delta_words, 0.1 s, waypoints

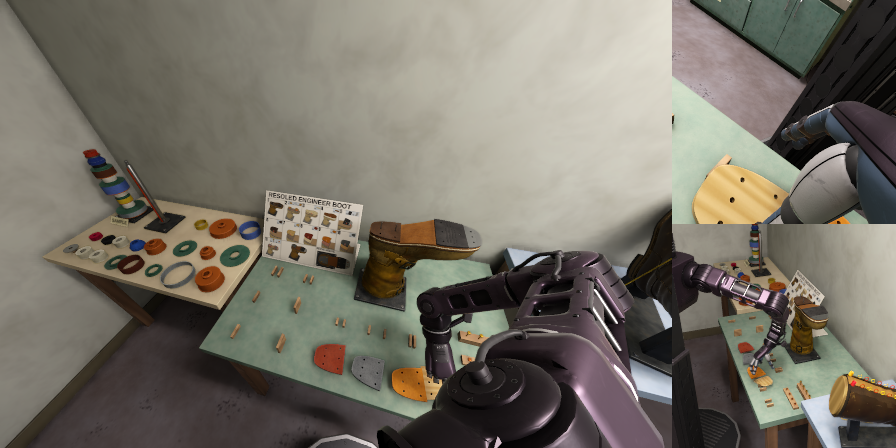R 277 670 182, 23 97 -6, -15 -3 -99, 81, tips 13 -11 103, 20 88 105, 5 90 106, -9 34 55, -18 33 50. Base. Camera 752, 0 65 76, 100 0 0

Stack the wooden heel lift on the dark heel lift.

R right 4 down 26 away 2 ccw 3t500500501i500501500m500500500r500500499l501500499 B500500500
